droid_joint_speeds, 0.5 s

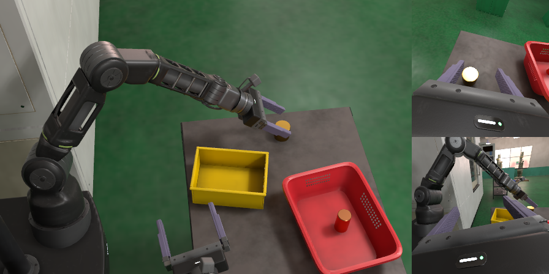R joints -107 -53 -95 119 17 56 75, 397 -14 269, -16 98 -7, 97 17 15, 110. L joints -4 29 -30 100 96 14 66, 699 379 96, 78 1 -63, 0 -100 0, 80. Torso joints 581. Camera 411 -655 1356, 4 62 -78, 99 -10 -3

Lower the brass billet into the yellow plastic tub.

[0.00, 0.00, 0.00, 0.00, 0.00, 0.00, 0.00, 0.00, 0.06, 0.04, -0.03, 0.01, 0.23, 0.05, -0.21, 0.27, 0.000]
